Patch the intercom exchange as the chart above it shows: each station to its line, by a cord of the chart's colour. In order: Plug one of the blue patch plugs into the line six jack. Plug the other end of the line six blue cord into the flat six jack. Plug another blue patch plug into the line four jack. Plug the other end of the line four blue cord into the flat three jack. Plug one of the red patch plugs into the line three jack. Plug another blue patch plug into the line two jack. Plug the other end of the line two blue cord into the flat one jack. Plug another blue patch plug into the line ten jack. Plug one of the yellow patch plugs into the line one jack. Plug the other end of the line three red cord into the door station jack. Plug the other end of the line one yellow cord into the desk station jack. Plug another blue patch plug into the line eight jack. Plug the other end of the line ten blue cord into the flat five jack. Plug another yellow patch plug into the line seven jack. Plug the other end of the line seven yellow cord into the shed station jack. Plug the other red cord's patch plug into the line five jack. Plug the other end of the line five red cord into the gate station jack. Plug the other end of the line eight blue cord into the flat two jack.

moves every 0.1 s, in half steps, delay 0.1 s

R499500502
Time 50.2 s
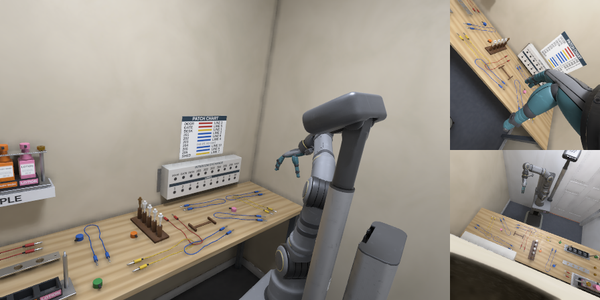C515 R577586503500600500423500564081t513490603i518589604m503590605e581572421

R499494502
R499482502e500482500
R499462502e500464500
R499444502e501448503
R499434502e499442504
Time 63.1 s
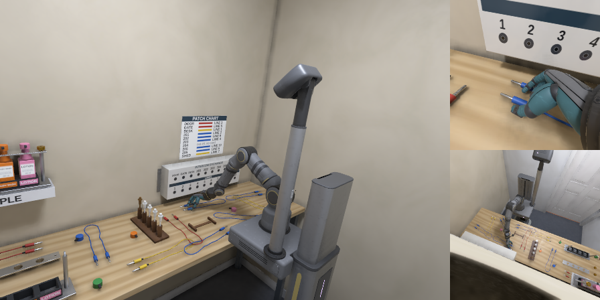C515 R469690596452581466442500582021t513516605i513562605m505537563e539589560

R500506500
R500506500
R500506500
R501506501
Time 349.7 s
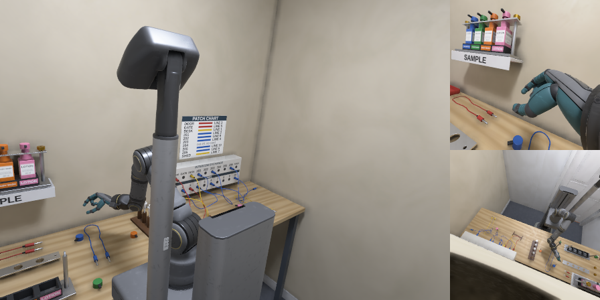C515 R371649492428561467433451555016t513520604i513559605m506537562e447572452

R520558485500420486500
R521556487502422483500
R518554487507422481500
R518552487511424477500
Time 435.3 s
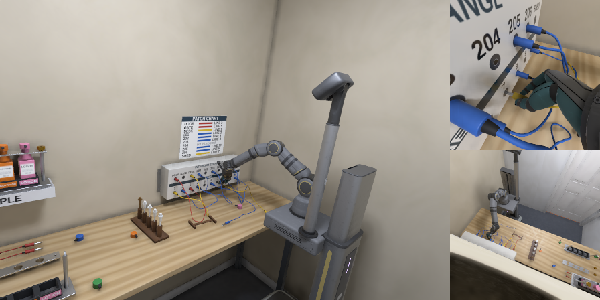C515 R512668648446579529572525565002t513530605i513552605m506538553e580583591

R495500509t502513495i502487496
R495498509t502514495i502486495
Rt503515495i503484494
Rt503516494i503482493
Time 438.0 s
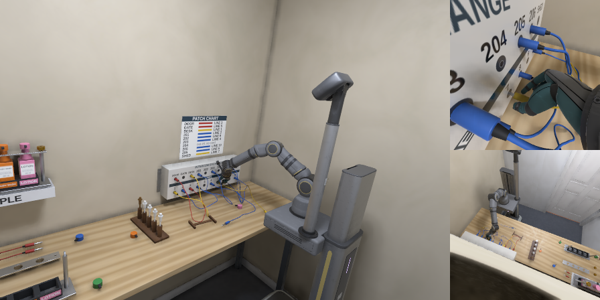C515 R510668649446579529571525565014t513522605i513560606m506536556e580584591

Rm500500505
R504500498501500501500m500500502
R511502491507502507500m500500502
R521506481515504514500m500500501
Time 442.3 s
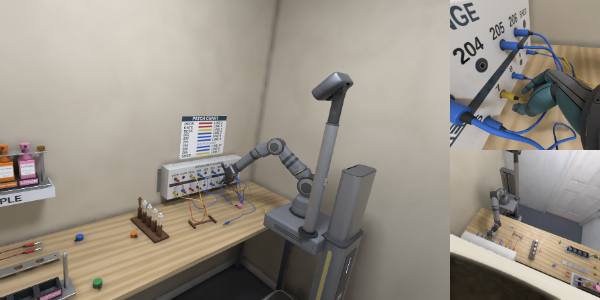C515 R514666645438568539570525567016t512520605i513559605m505536562e580579585

R541464465498454484500
R540462466499440480500
R539460468501430479500
R537460469501424479500
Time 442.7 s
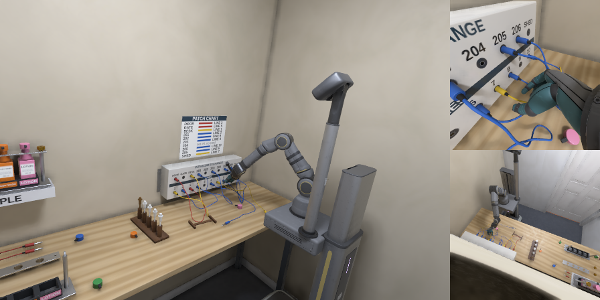C515 R520661639436573523554521582016t512520605i513559605m506537562e588570582

R535460472502422480500
R532460472507422481500
R530460474511422483500
R528460474512420484500
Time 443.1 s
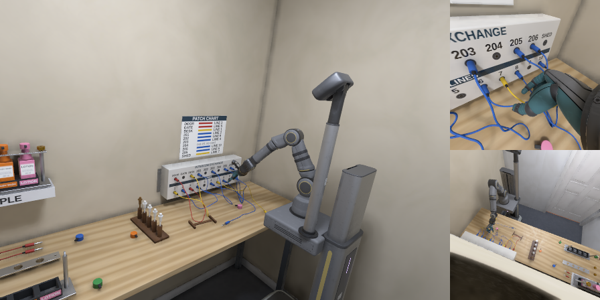C515 R525655634440580499518515597016t512520605i513559605m506537562e599562579

R528460474514420485500
R528460474517422485500e555480488
R528458474519424488500e556482493
R528458474521428489500e551486490
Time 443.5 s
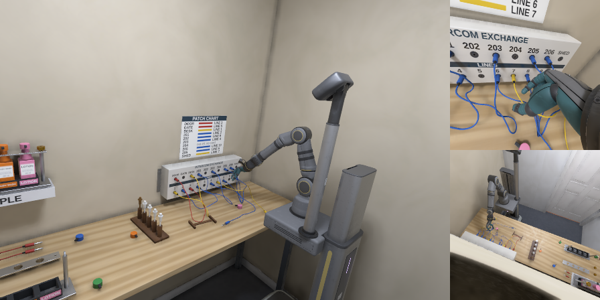C515 R530649629451585482477507597016t512520605i513559605m506537562e607558575

R526458475521432489500
R523462475520442491500
R522466477517452494500
R518472481513464495500
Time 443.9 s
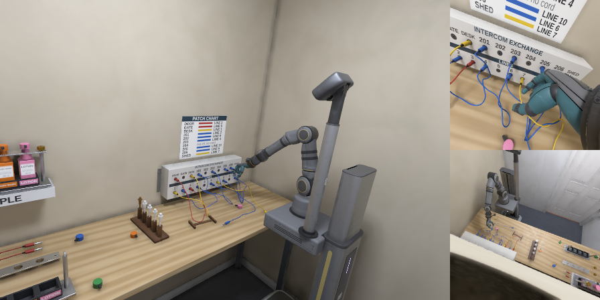C515 R534643625463590477445499584016t512520605i513559605m506537562e614556573

R514476485510474498500
hold
hold
R503496500
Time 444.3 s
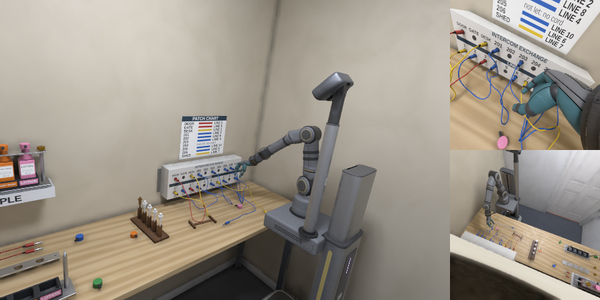C515 R536639622467592477434495575016t512520605i513559605m506537562e616555569

hold
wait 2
B500501500
B500510500
B500525500
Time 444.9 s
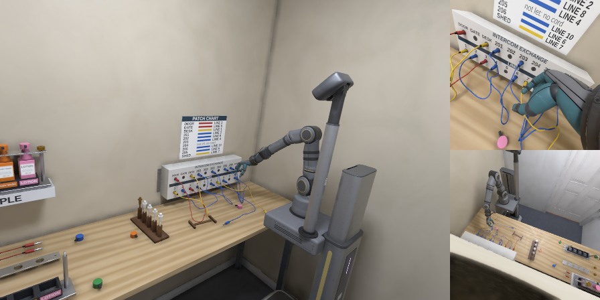C515 R536639622467592477434495575016t512520605i513559605m506537562e617555569

B499540500
B499546500
B499541500
B500527500
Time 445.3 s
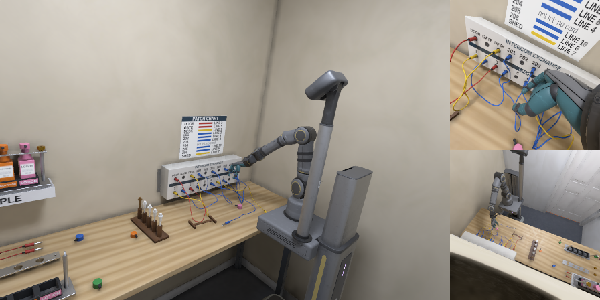C515 R524639611468592477434495575016t512520605i513559605m506537562e607555559

hold
hold
hold
hold
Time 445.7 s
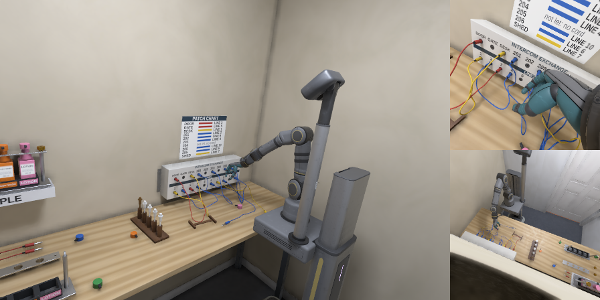C515 R522639608467592477434495575016t512520605i513559605m506537562e602555555

hold
hold
hold
R517508505500494500500
R536520512497488500500
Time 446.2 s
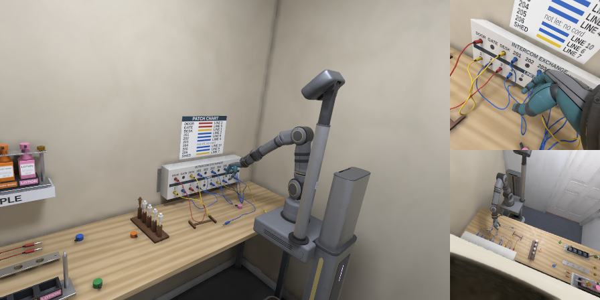C515 R521639608468592477434495575016t512520605i513559605m506537562e602555555

R564536522494476500500
R587548530492462500500
R606558536489448500500
R616564538487436502500
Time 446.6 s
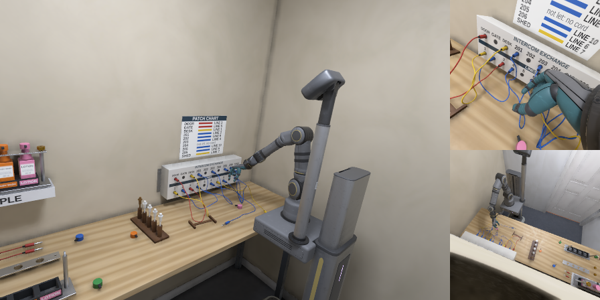C515 R529643610470591472426497568016t512520605i513559605m506537562e602555558

R620566539486428500500
R619566537486424500500
R620566536484424499500
R618566535484424499500
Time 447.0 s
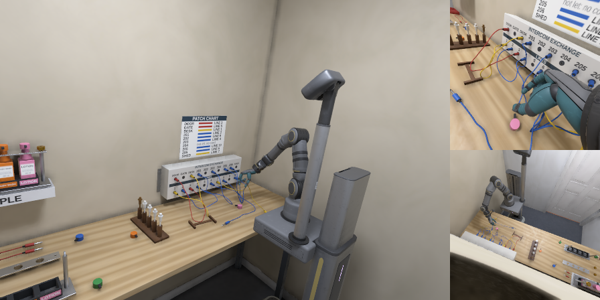C515 R547653615483589458407500538016t512520605i513559605m506537562e602561574

R621570535484424499500
R623572533484426499500
R615578526486432500500
R605580517489442500500
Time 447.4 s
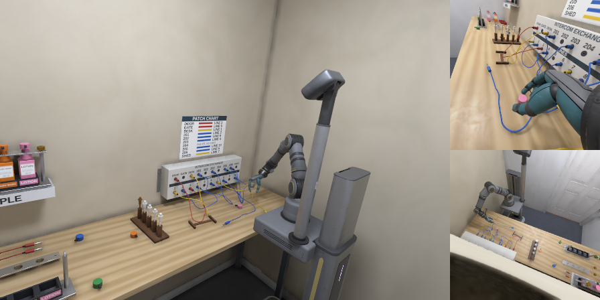C515 R566664620502585448400501498016t512520605i513559605m506537562e604573591

R582580503492458500500
R559574493494472500500
R535560486496484499500
R519546485499492499500
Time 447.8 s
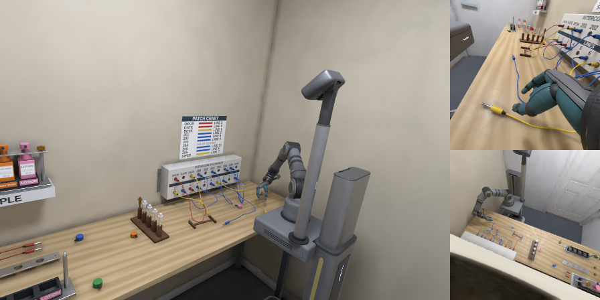C515 R581676622516582445404499472016t512520605i513559605m506537562e605586601

R508528488
hold
hold
hold
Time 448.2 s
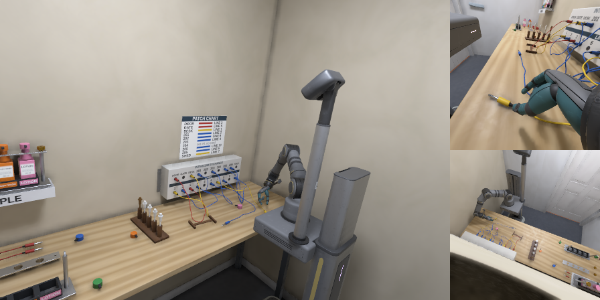C515 R583682620518582445405500468016t512520605i513559605m506537562e605589602

hold
R502510489
R509520476
R513532463
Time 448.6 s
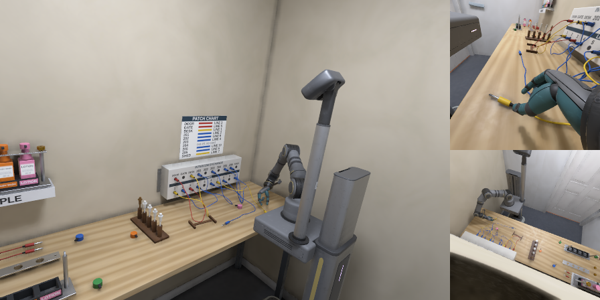C515 R583683619518582445405500468016t512520605i513559605m506537562e605589602

R514538459
R512540464
R509536473
R505530483
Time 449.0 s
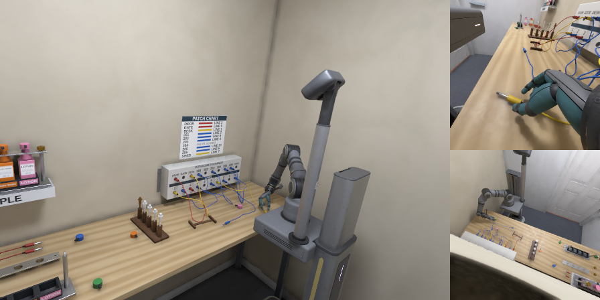C515 R586688613518582445405500468016t512520605i513559605m506537562e606589602

R504522490
hold
hold
hold
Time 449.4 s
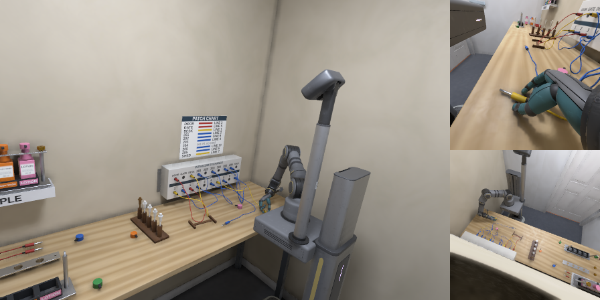C515 R586691612518582445405500468015t513520605i513559605m506537562e607591603

Rt500504499i500499500
R500504497t500507500i500496501
Rt499506500
Ri500495500
Rt499505500i500493500
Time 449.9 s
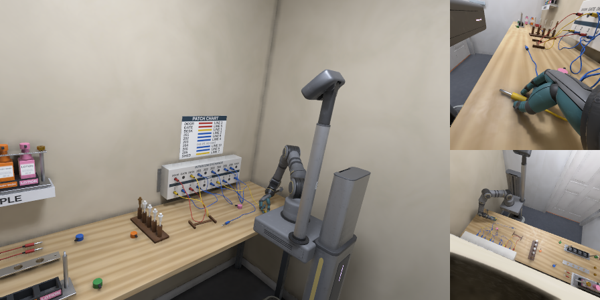C515 R586691611518582445405500468009t514525605i513557606m506537562e607591603

Rt499505500
Rt499506500i500493500
Rt499506499i501491499
Rt500503499i501494498
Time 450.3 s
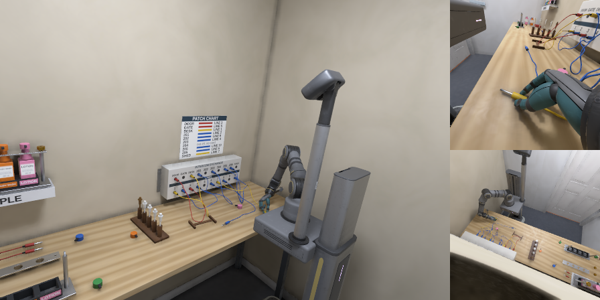C515 R586691611518582445405499468003t513529605i513553607m506537562e607591603

Rt500508497i501488496m500500499
Rt501514495i503483494m500500497
Rt501518493i503480492
Rm500500497
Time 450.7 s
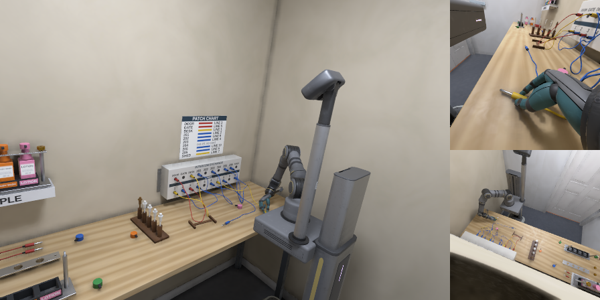C515 R586691611518582445405499468001t514530605i514551606m506537560e607591603

R501504501t501517494m500500497
Ri503482493
hold
Rm500500497
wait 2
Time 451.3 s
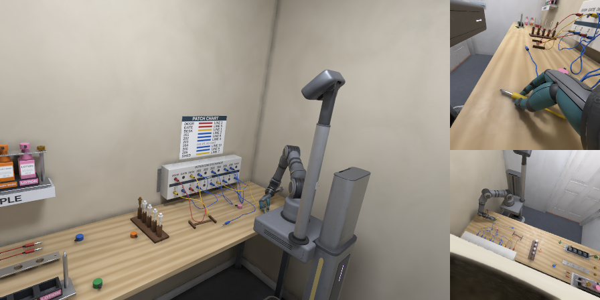C515 R586691611518582445405499468001t513530605i513551606m506537556e607591603

R501484501m500500498
R502462504501504499500
R499432510506518497500
R495410520513536495500t501512496i503487496m500501499
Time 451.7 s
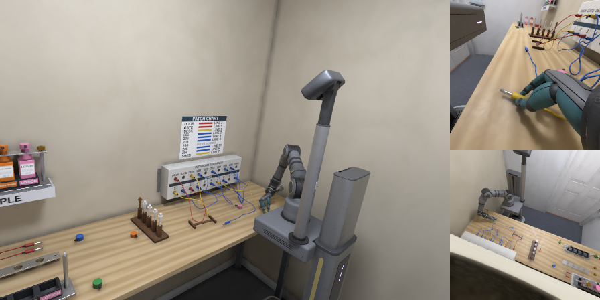C515 R586689612518582445405500469001t513530605i513551606m506537553e607590603

R491402530517554494500t500508497i501491497
R490402540520566494500
R487410546520574494500i501490497
R486416550518578495500t501509497
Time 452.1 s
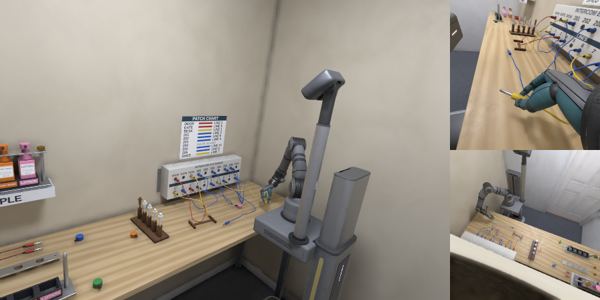C515 R584674616506586450400505496003t513529605i513551606m506538553e609577594

R485424551515578495500
R485430554513580498500
R485434554511580500500
R485436554510580501500
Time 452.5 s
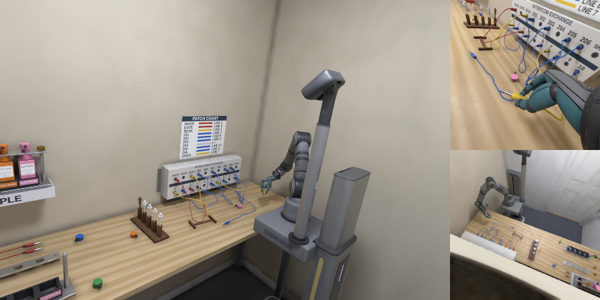C515 R582663625489590458408506538003t513529605i513551606m506538553e611566582

R485438551511580502500
R485438551510580504500
R483440550509580505500
R483440550509580508500
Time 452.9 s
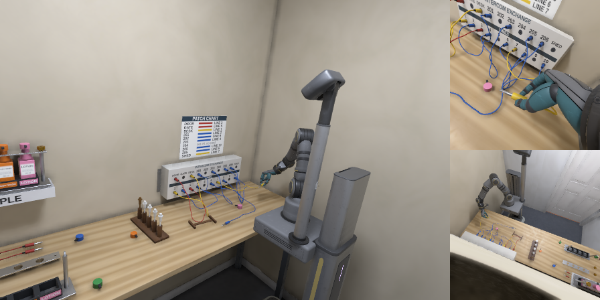C515 R579653633472592472432502573003t513529605i513551606m506538553e611560572

R483440550510580510500
R483440550509580511500
R480438550510580512500
R476436549509580514500t502510497m500500501
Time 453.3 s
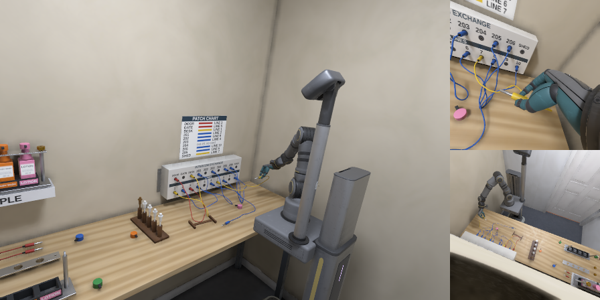C515 R576644641460591491469496595003t513529605i513551606m506538553e609556561

R470434546509578517500t502512496i502488496
R460436545509578520500t502513496i502487496
R445458538503578520500t502515495i503485495m500500499
R430488536498578517500t502516494i503484494
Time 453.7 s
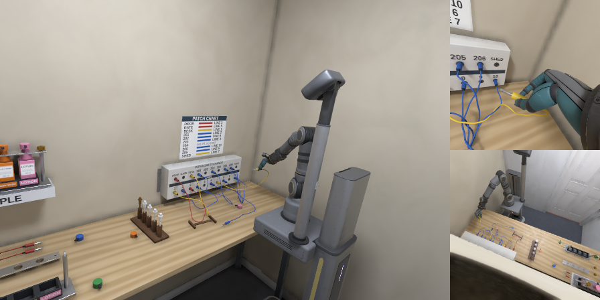C515 R571634650453587514511490599002t513530604i513551606m506538553e608554554

R426522540490578513500t502517494i503482493
R431546553489578509500
R434558564489574506500
R436560571493568504500
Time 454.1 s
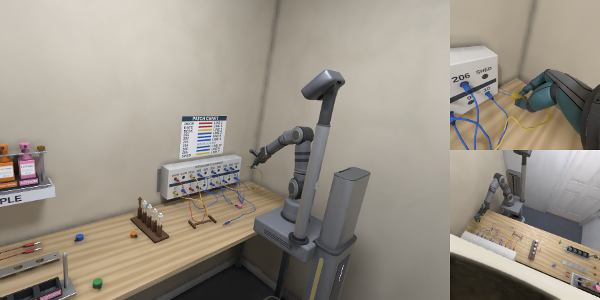C515 R560637657456585529551497586002t514530604i515550606m506538552e604556560

R437552570497552503500
R444542563499534501500
R453530550
R466520536
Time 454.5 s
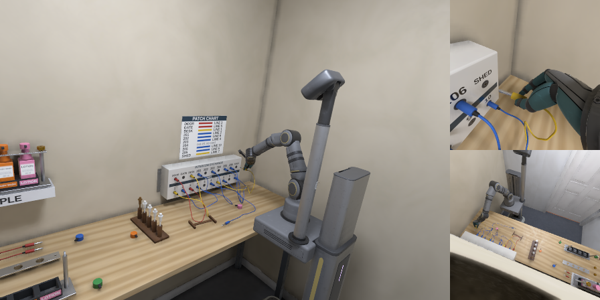C515 R551645668463585538572500569002t514530605i515550606m506538552e594565577

R478512523
Rt502515495i501484494
Rt502510497i500489496
Rt502508497i500491497
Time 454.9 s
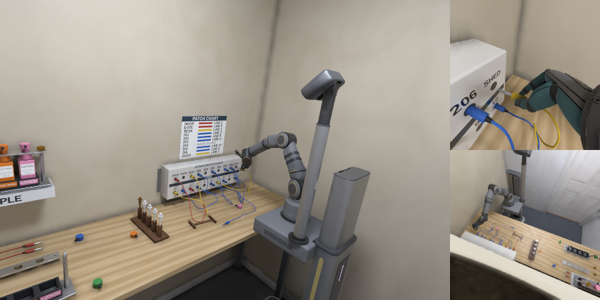C515 R547647671464585539573500568002t514530605i514550606m506538552e591569582

Rt502509497m500500501
hold
Rt500509497
R500500503
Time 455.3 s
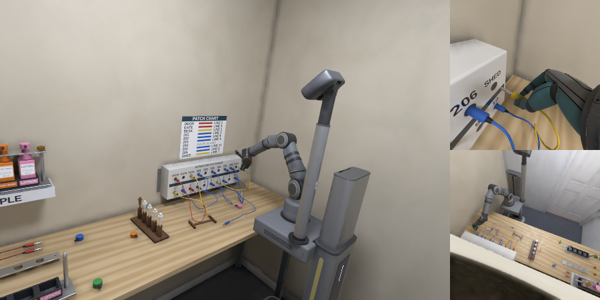C515 R547647671464585539573500568003t515529605i513551606m506538553e591569582

R496500507501492501500
R492500514501484501500
R489500517
R489498517501490501500
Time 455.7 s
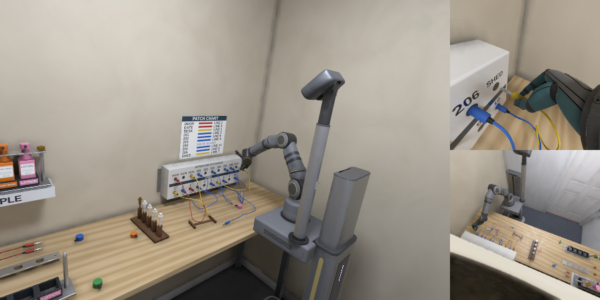C515 R546647673462585537570500572003t515529605i513551606m506538553e591569583

R488498516
R486498515
R488500513
R489500512
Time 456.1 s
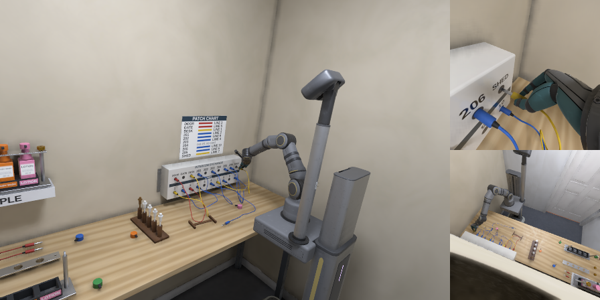C515 R544647675460584537568500573003t514529605i513550606m506538553e591571584

R490500510
R493498507
R493498507
R493500507t500510497
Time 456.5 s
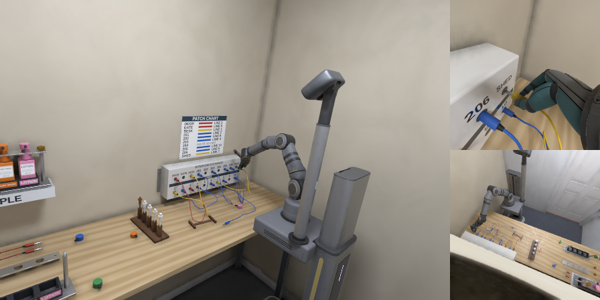C515 R543647676460584537568500573003t514529605i513551606m506538553e590572585

R493500507t501512496i502488496
R492500509t501513496i502487496
R492500509t503515495i503485494
R492500509t503516495i503484494m500500499
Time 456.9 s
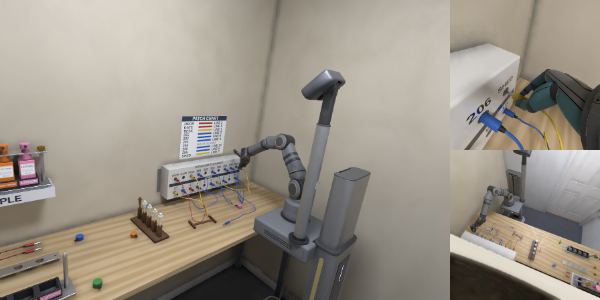C515 R542647677461584537568500573002t512530604i513551606m506538553e590573586

R492500509t504518494i503482493
hold
Rt505518494
hold
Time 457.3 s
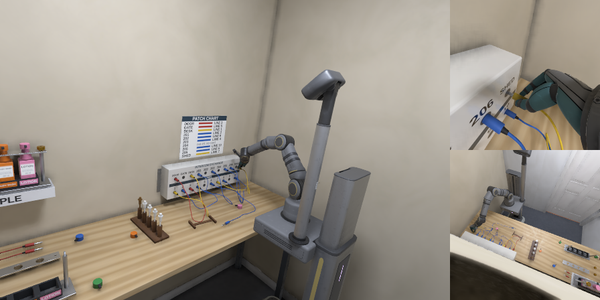C515 R542647678460584537568500573002t512530605i513550606m506538552e589573586

R499500501
hold
Rt503513495i502487495
Rt501505499i501495499
Rt500499500i500501500
Rt500499500i500501500
Rt500498500i500502500
Ri500502500
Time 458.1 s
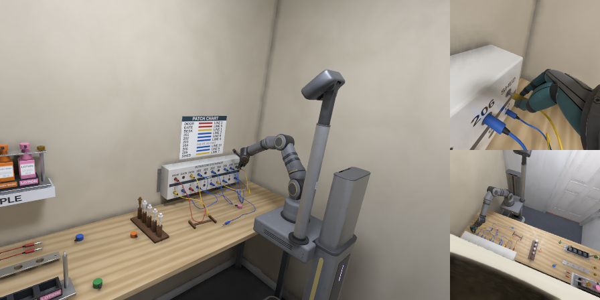C515 R541647678460584537568500574005t512528605i513552606m506538552e589573586

Rt501495499i500505499m500500501
Rt501493499i500506499m500500502
Rm500499506
hold
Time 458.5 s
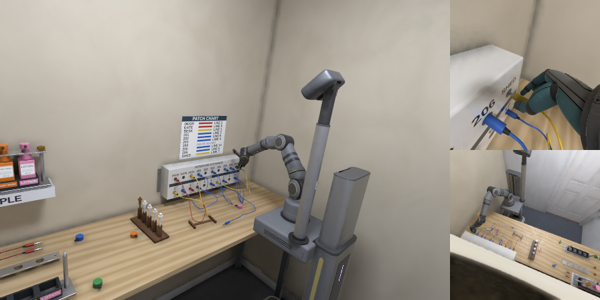C515 R541647678460584537568500574011t513523604i513556605m506538553e589573587

R501500499501500501500m499500505
R510502490509504508500m499500505
R518504481517508516500m500500502
R525506474522512523500m500500502
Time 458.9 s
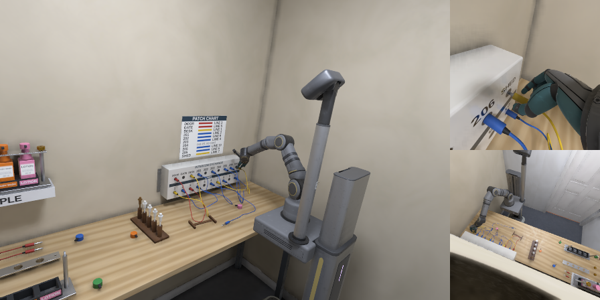C515 R542647678460583538568500573016t513520604i513559605m505537560e589573586

R525508474525512526500
R518506481519510521500
hold
hold
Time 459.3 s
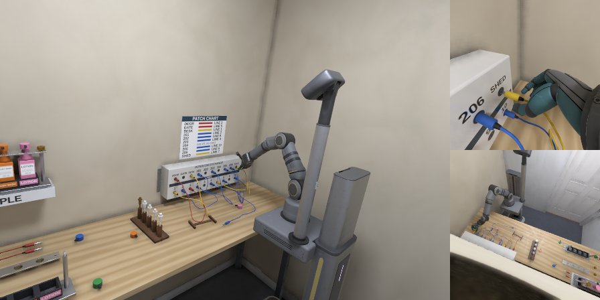C515 R545648674453573550572499569016t513520604i513559605m505537562e589570582

hold
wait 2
Rt500502500i500498500
Rt500504500i500496500
hold
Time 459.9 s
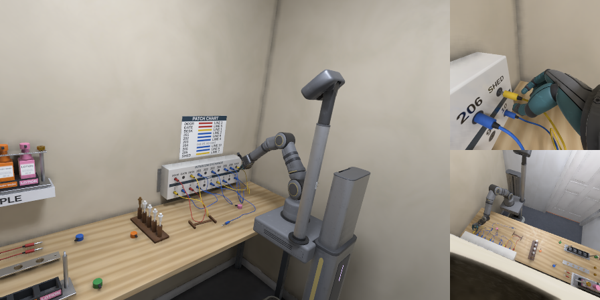C515 R545648674452571552573500568015t513520604i513559605m505537562e588569581

Rt500503500i500496500
Rt500503500i500496500
Ri500496500
Rt500503500i500496500
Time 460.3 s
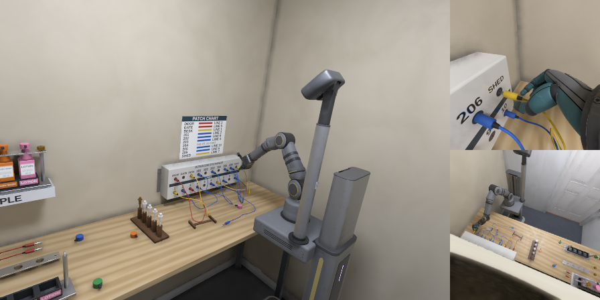C515 R545648674452571552573500568009t513524604i513554605m505537562e588569581

Ri500496500
Rt499503500i500495500
Rt500503500i501495500
Rt500503500i501495500
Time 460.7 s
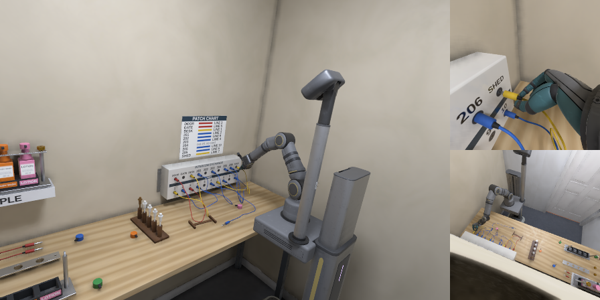C515 R545648674452571552573500568003t513527604i513549605m505537562e588569581

Rt500503501i501495500
Ri500500499
Rt501504498i501494497
Rt501510496i502489495m500500498
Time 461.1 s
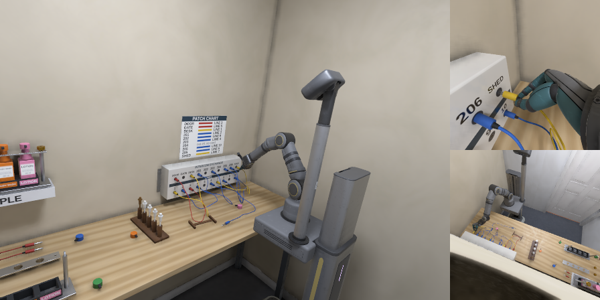C515 R545648674452571552573500568000t513529605i514546606m505537562e588569581

Rt501511495i502487495m500500497
Rt500507498i501491498
R496500504m500500497
R490500510i501492497
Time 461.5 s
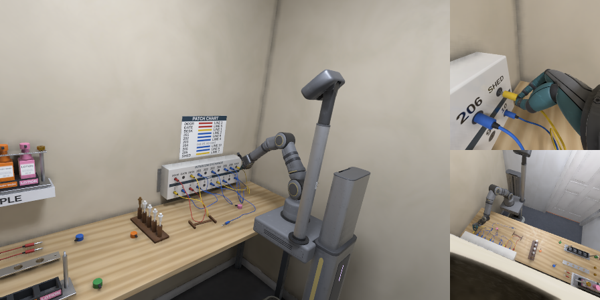C515 R545648674452571552573500568000t513530604i514545605m505537559e588569581

R485500516t501508498i502491497m500500497
R478500520t501510497i502489496
R475500523t502512496i502487495m500500498
R471500525t502514495i502486494m500500498
